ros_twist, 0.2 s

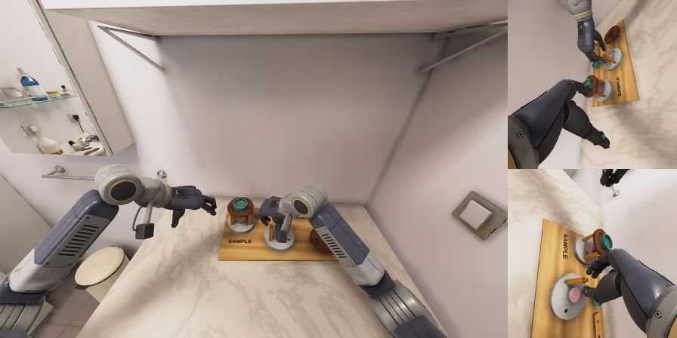R 539 -34 123, 24 -14 -96, 50 86 0, 23, tips 15 28 125, 24 65 126, 6 65 126, -9 40 66, -22 39 59. L 478 212 206, 26 12 -96, -50 87 -3, 96, tips 15 12 123, 23 -106 124, 6 -106 125, -10 -40 66, -21 -39 60. Base. Camera 123 7 610, 85 5 -53, 6 -100 0

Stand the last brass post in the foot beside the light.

right_twist: {linear: {x: 0.066, y: -0.102, z: 0.058}, angular: {x: -0.01, y: -0.05, z: 0.00}}
right_gripper: {position: 0.023}
right_thumb: {thumb_x: 0.000, thumb_y: 0.000, thumb_z: 0.000}
right_index: {index_x: 0.000, index_y: 0.000, index_z: 0.000}
right_middle: {middle_x: 0.000, middle_y: 0.000, middle_z: 0.000}
right_ring: {ring_x: 0.000, ring_y: 0.000, ring_z: 0.000}
right_little: {little_x: 0.000, little_y: 0.000, little_z: 0.000}
left_twist: {linear: {x: 0.000, y: 0.000, z: 0.000}, angular: {x: 0.00, y: 0.00, z: 0.00}}
left_gripper: {position: 0.096}
left_thumb: {thumb_x: 0.000, thumb_y: 0.000, thumb_z: 0.000}
left_index: {index_x: 0.000, index_y: 0.000, index_z: 0.000}
left_middle: {middle_x: 0.000, middle_y: 0.000, middle_z: 0.000}
left_ring: {ring_x: 0.000, ring_y: 0.000, ring_z: 0.000}
left_little: {little_x: 0.000, little_y: 0.000, little_z: 0.000}
cmd_vel: {linear: {x: 0.000, y: 0.000}, angular: {z: 0.00}}
